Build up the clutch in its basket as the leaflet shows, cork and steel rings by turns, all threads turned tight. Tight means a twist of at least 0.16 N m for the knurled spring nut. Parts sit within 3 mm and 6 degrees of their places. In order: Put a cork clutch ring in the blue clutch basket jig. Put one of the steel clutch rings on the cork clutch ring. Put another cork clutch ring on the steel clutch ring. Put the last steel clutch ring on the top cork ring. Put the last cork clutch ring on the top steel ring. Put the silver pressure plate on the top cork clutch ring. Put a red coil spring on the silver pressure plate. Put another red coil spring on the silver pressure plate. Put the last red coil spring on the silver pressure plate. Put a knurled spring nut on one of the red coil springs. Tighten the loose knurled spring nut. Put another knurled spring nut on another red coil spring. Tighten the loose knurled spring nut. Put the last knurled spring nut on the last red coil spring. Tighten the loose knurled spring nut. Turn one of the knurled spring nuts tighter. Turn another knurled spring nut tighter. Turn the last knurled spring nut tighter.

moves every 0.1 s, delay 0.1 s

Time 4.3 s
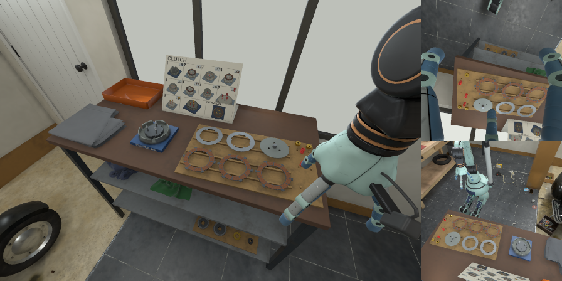C544 R553576288501600499416501555142t500418647i571541647m429541647e555509202

hold
R500498500
R500493500e499494500
R500488500e498487499
R500483500e498482499
R500478500e498480500
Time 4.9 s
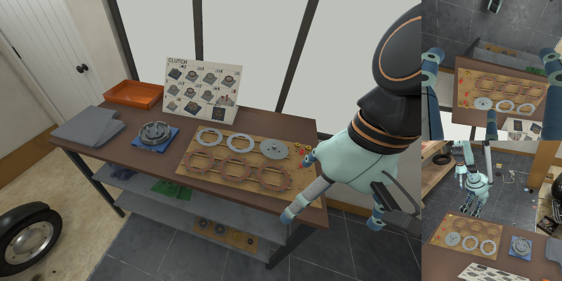C544 R554575289501600500416501555142t500418647i571541647m429541647e555509202

R500474500e499480500
R501476501e499481500
R501480500e499481500
R500481500e499481500
R500481500e499480500
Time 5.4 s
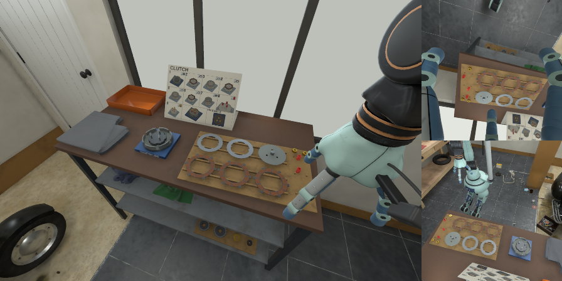C544 R555573290501600500416501555142t500418647i571541647m429541647e555509203

R500481501e499480500
R500479501e499479500
R500478500e499478499
R500478500e499478499
R500479500e499478499
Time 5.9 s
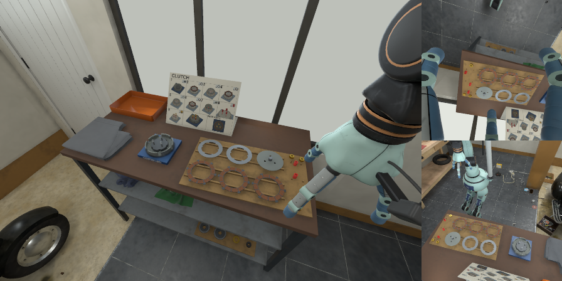C544 R555573290501600500416501555142t500418647i571541647m429541647e555509204

R500480501501500499500e499477499
R500481501e499477499
R500480500500500500500e499477500
R501483500e498478501
R500485500e498478501
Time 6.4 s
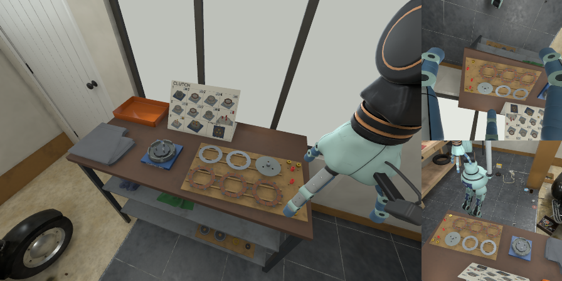C544 R555574291502600500416501555142t500418647i571541647m429541647e554508204

R500492500e498483501
R500499500499500501500
hold
R498499497
hold
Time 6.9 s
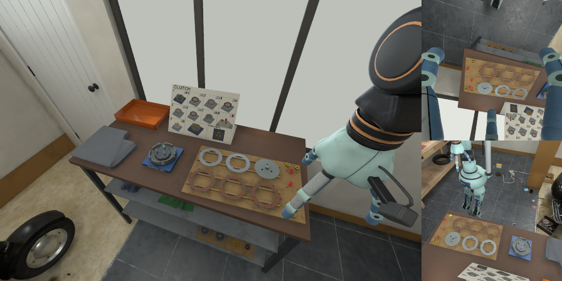C544 R555577291501600499416501555142t500418647i571541647m429541647e554508205

hold
hold
B502503502
B505507505
B509512508
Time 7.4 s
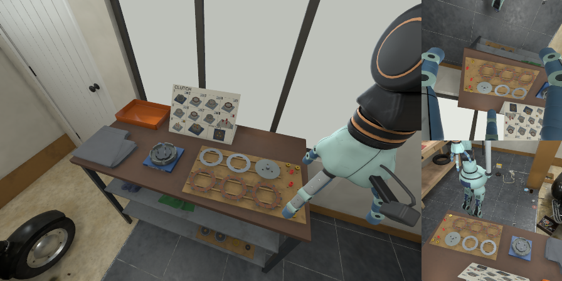C544 R555576291501600500416501555142t500418647i571541647m429541647e554508206

B512518512
B515523515
B517526517
B519529520
B521532522
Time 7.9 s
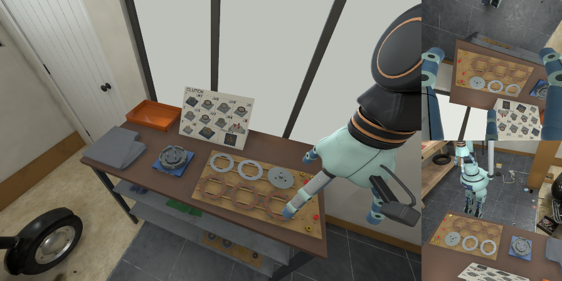C544 R555576291501600499416501555142t500418647i571541647m429541647e554508205

B523535523
B524536524
B524537525
B524537524
B523536523
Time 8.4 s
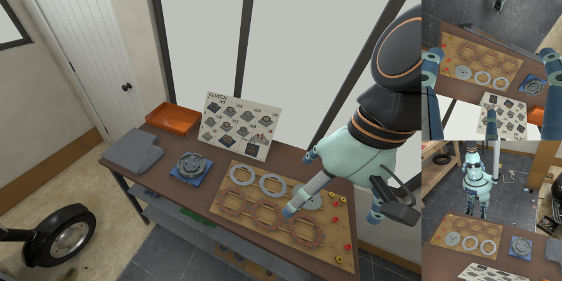C544 R555576291501600499416501555142t500418647i571541647m429541647e554508205

B522533522
B520531521
B518528519
B516524517
B514520514
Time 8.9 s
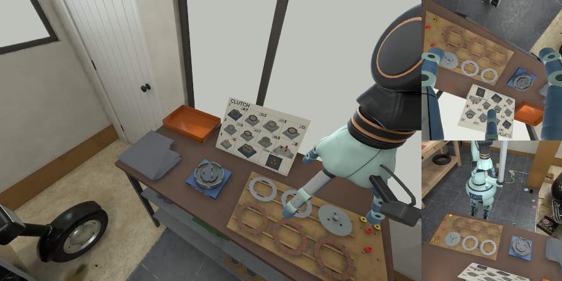C544 R555576291501600499416501555142t500418647i571541647m429541647e555508205

B510515510
B507510507
B503505503
hold
hold
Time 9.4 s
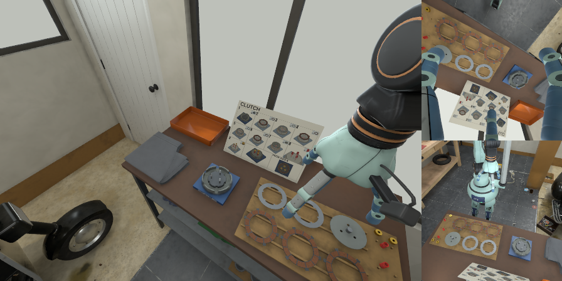C544 R555576291501600499416501555142t500418647i571541647m429541647e554508205

hold
hold
hold
hold
hold
R500507501500502500500
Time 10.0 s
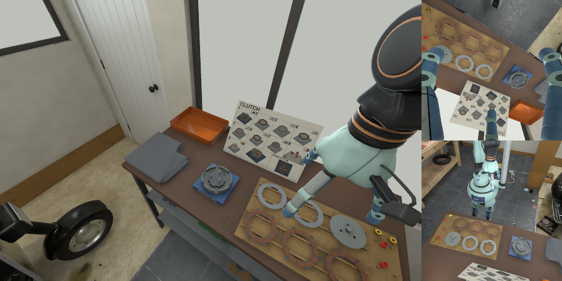C544 R555576291501600499416501555142t500418647i571541647m429541647e554508205

R500515503500505500500
R500526505500508500500
R500537507500511500500
R499547509500515500500
R499555511500517500500
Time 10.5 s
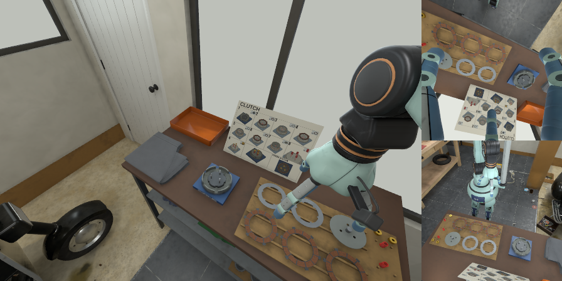C544 R555590294501600499425501566142t500418647i571541647m429541647e554508211

R499560512501518500500
R500561511501519500500
R500560511501519500500
R499561511501518500500
R499560511501518500500
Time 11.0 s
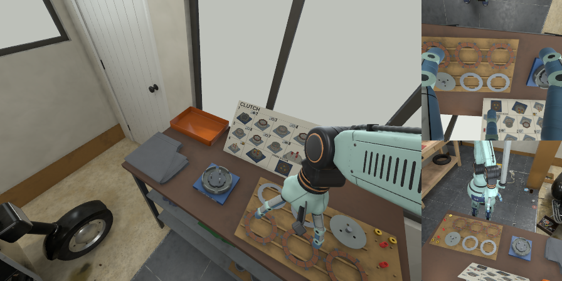C544 R555623300500600499453501588142t500418647i571541647m429541647e555512232

R500561511501519500500
R500560512501518500500
R499560512501518500500
R499559515501517500500
R499556517501514500500
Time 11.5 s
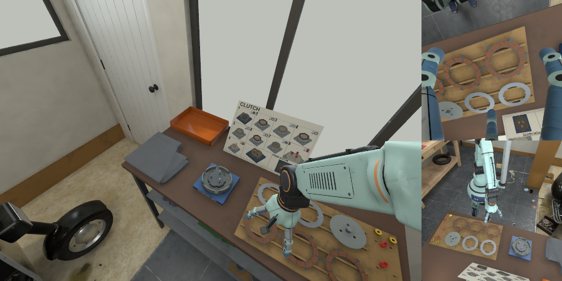C544 R554657306500600499486501599142t500418647i571541647m429541647e555526259

R499547519501510500500
R499538520501506500500
R499525517
R499515512
R500507506
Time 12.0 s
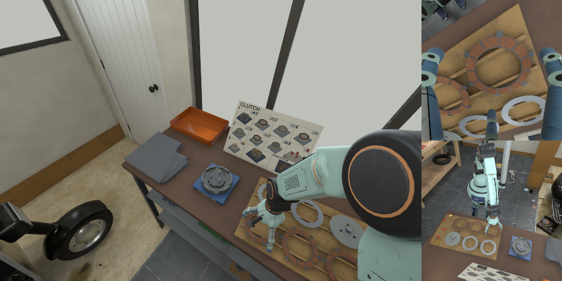C544 R554678316500600499499501600142t500418647i571541647m429541647e555540275

R500502502
hold
hold
R500508503
R500517505500499500500
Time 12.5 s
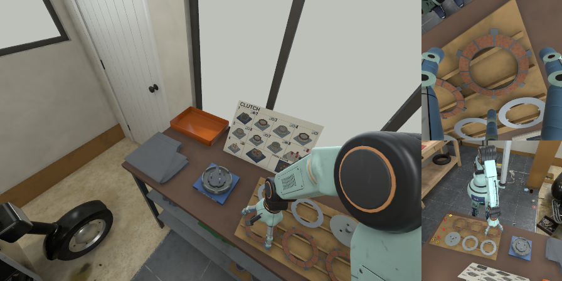C544 R553681318500600500499500600142t500418647i571541647m429541647e555542276

R500518504
R500514502
R500510500
R500508499
hold
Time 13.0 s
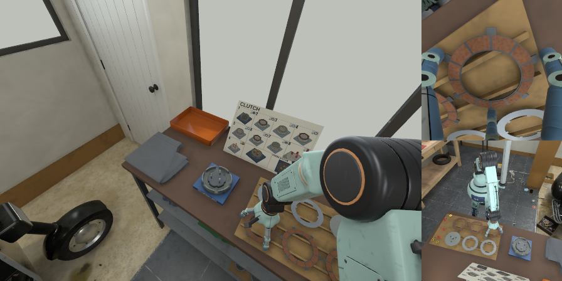C544 R553688318500600500498500600142t500418647i571541647m429541647e555547281

hold
Rt500506500i495497500m505497500
Rt500508501i497498501m503498501
Rt500506502i493496503m507496503
Rt500510504i485491506m515491506
Rt500514504i478487506m522487506
Rt500514504m521488505
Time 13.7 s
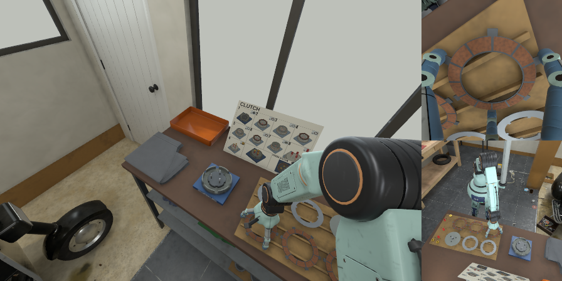C544 R553688318500600500498500600141t500422648i568540648m432539648e555547281

hold
hold
R500494500m520489505
R500486500
R499474502
R496465505
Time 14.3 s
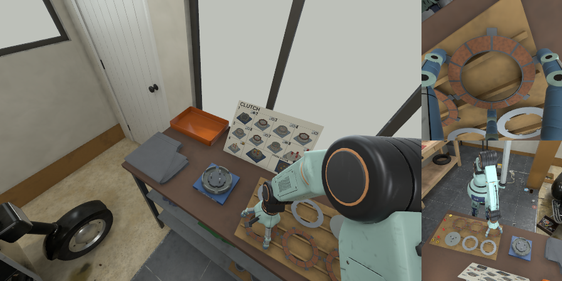C544 R553684318500600500498500600140t500421648i568539648m433539648e555543277

R487464515500501500500
R478469526
R472481534500501500500
R468490539500502500500
R467496539
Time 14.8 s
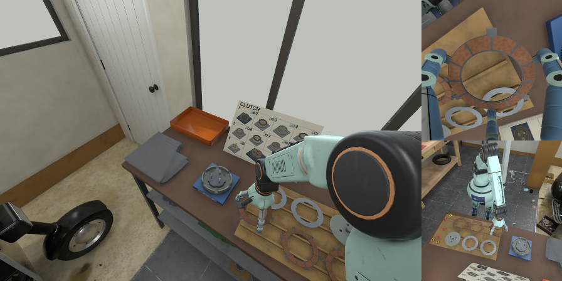C544 R543668331500600500500500600140t500421648i568539648m433539648e548541276

R467497539500501500500
R467498540501502501500
R468500539
R467501540501501500500
R467502539500501500500
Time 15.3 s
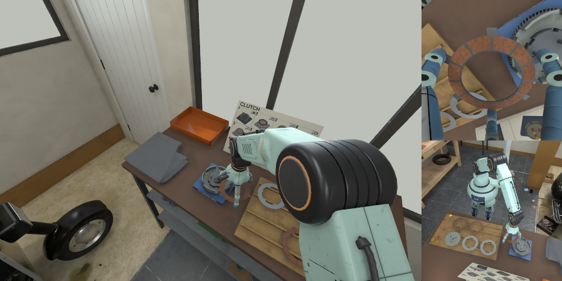C544 R524667353500600500503500600140t500421648i568539648m433539648e537556285

R471504535
R474504531
R482503522
R488502514
R494501508
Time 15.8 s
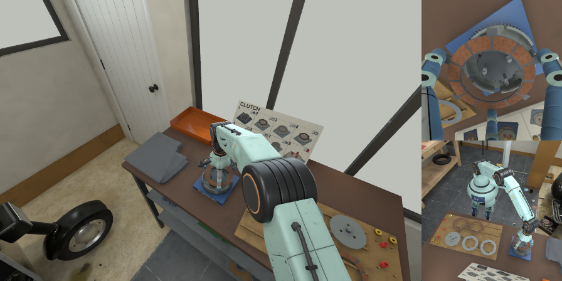C544 R511669369501600499504501600140t500421648i568539648m433539648e531575292

hold
hold
hold
R501507500
R501515501
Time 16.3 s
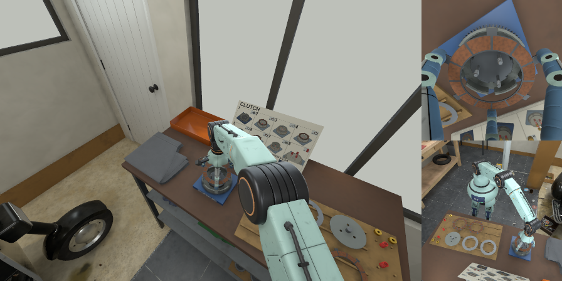C544 R510670370500600500504500600140t500421648i568539648m433539648e530576292

R501519501
R501517501501501500500i479489505m519488505
R501514500
R500511499
R500510500
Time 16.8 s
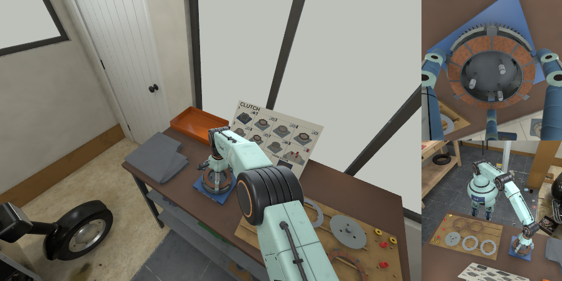C544 R510679370500600500505500600140t500421648i567539648m432538648e530581293

R500510500
R500510500
R500510500
R500506500
hold
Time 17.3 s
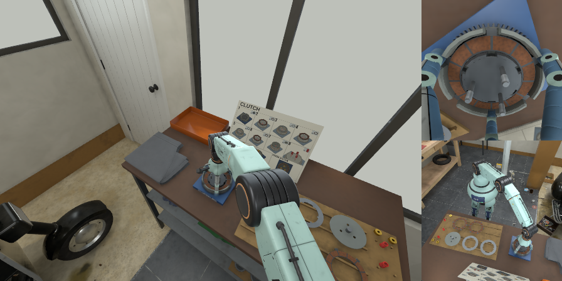C544 R510684370500600500505500600140t500421648i568539648m432538648e530585294

hold
Rt500511503i485492504m514492504
Rt500504501i495497502m505497502
Rt500499500i501500500m499500500
hold
Ri499500500m501500500
hold
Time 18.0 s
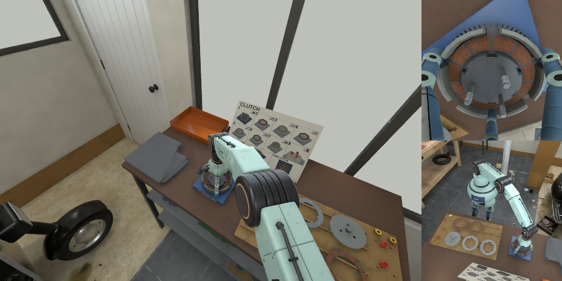C544 R510684370500600500505500600142t500419647i570540647m431539648e530585294

Ri498499501
R500500500m501499501
R500493500t500502501
R500485501i497499501m502499501
R500472501i498499501
R503463499t500502499i499500499m501500499
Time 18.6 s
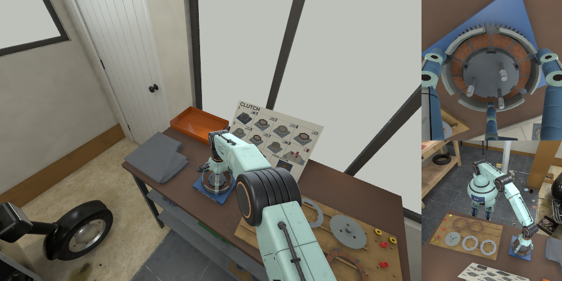C544 R510677371500600501505499600140t500421648i567539648m432538648e530580293

R516467494499499500500t500502500i498499501m502499501
R530475490t500501498i500500498m500501498
R542488487500499500500t500503501i496497501m505498501
R548499485500499500500t500500499i501500498m499501498
R550503484499499500500i502501499
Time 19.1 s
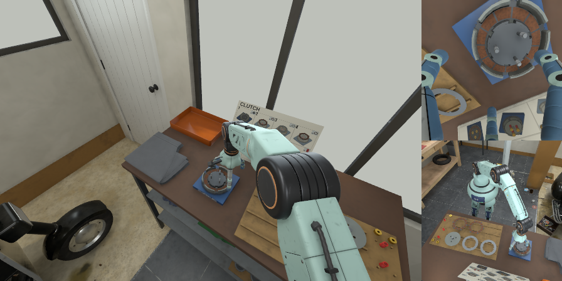C544 R527667365500600501503499600134t500424648i565537648m436537648e540563289

R551503485499498499500
R551504484
R551505484500499499500
R551507484
R548510485500499500500
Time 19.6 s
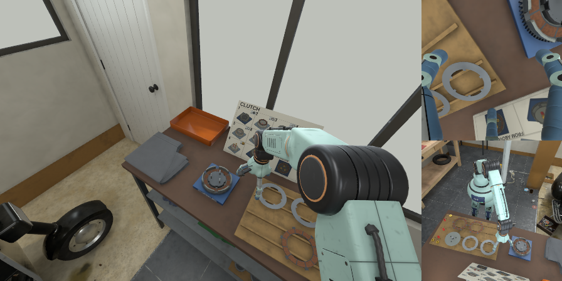C544 R556670356500600500501500600139t500423646i567538647m433539646e555556286

R542515487
R534519489500499499500
R523518492
R514513496
R507506498
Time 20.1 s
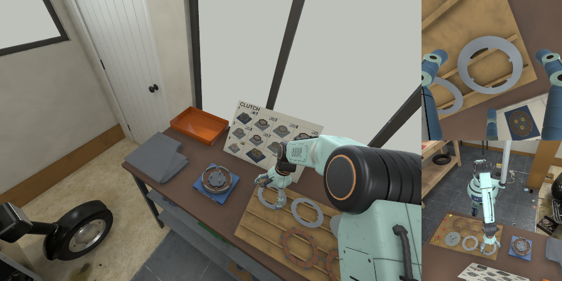C544 R572678351500600500499500600139t500423646i567538647m433539646e564558286

hold
hold
hold
R499510502
R499520503499500501500
R500520503
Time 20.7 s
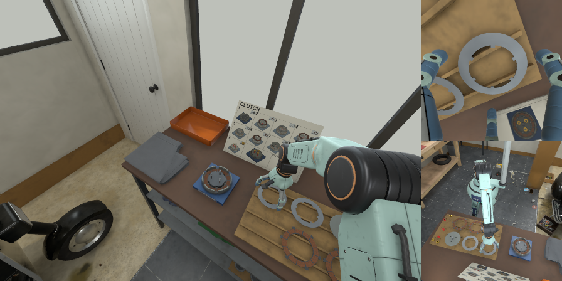C544 R573681352500600500499500600139t500423646i567538647m433539646e565562288

R500515501
R500510500
R500507499
R500503500
R500501500
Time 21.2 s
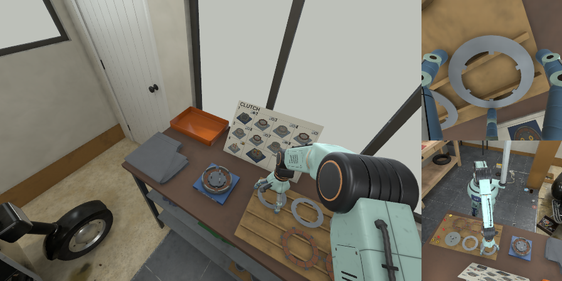C544 R573688352500600499499501600139t500423646i567538647m433539646e565566290

Rt500506500i496498499m506497500
Rt500513500i490495499m511494500
Ri490495500m510494500
Rt500502501i499500501m501499501
Ri493495503m507495503
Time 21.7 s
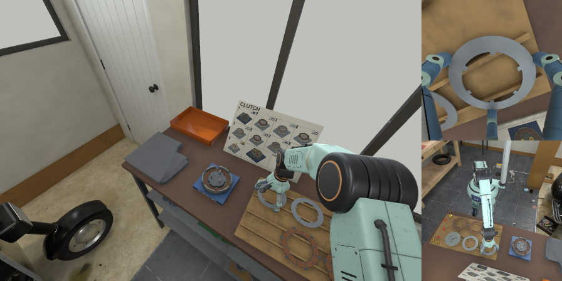C544 R573688352500600499499501600126t500430646i562536646m438536646e565566290

Rt500506502i487491503m514491503
R500500500t500509502i484490502m517490502
Rt500511502i485492502m515492502
Ri486493502
hold
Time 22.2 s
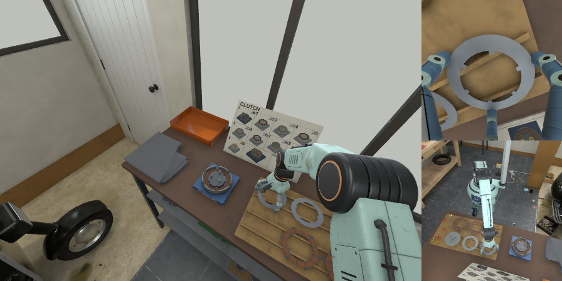C544 R573688352500600499499501600124t500428647i560534647m441534647e565566290

hold
R500493500
R500485500
R499474501
R495465501i487492502m513492502
R483464505
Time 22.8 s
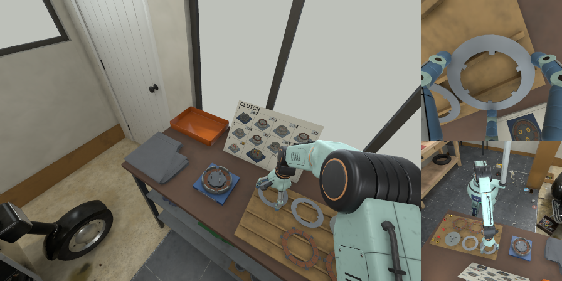C544 R572679352500600500499500600124t500428647i560534647m441534647e564559286

R471467509500501500500
R461478512
R454488514500501500500i488491502m512491502
R452495515500502500500
R451497516
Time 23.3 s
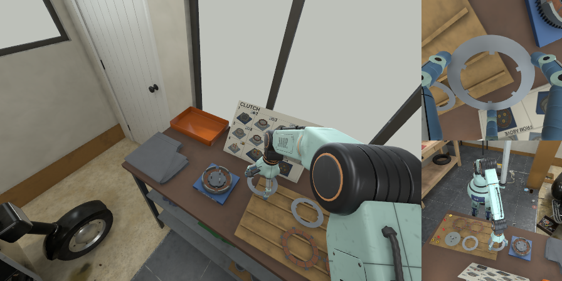C544 R553667358500600500501500600123t500428647i560534647m440534647e552556286

R451499515500502501500
R451500515500502501500
R451501515
R452502515500501500500
R456503514
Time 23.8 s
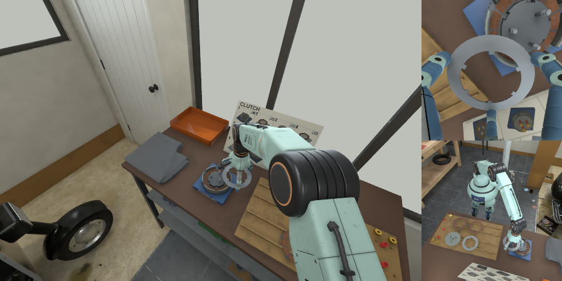C544 R526667366500600500504500600123t500428647i560533647m440534647e538567290

R463504512
R473503508
R483502505
R492501502
hold
